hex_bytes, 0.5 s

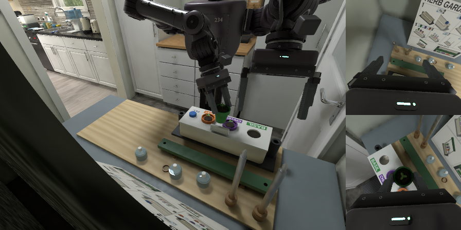R 149 340 487, 28 86 -42, -83 0 -55, 55. L 199 223 303, -15 89 -43, -94 0 33, 110. Base. Camera 549, -4 60 80, 100 6 0

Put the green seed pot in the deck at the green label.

AEC453A9F96D80959B8217FF7FA801800800800000800800800
